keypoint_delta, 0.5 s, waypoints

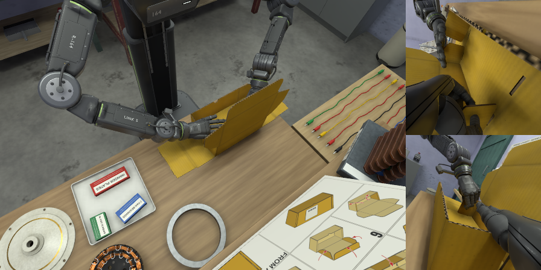R 66 754 433, 41 86 30, 89 -45 5, 24, tips 44 88 62, 23 120 82, 3 129 86, -15 121 82, -34 103 72. L 245 748 496, 37 84 -39, 74 -2 67, 0, tips 11 -27 91, 17 -38 90, 5 -39 54, -8 -36 45, -18 -35 43. Base. Camera 778, 5 88 48, 100 -6 0

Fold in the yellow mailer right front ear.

R505515495500501499507496499t504499500i500500500m500500500r500500500l500499501 L504510499495503501495502501t506478486i503512488m500501500r500500502l500500500
